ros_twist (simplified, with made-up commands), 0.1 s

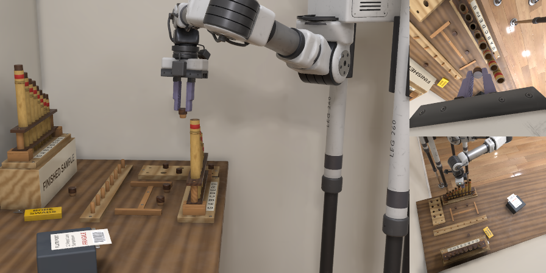R 546 -160 1015, 8 11 -99, -80 60 0, 21. Base. Camera 898 1299 1308, -26 -93 -24, -96 27 -1

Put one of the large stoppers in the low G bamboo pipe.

twist: {linear: {x: -0.030, y: 0.153, z: 0.063}, angular: {x: -0.02, y: -0.02, z: 0.71}}
gripper: {position: 0.017}
cmd_vel: {linear: {x: 0.000, y: 0.000}, angular: {z: 0.00}}
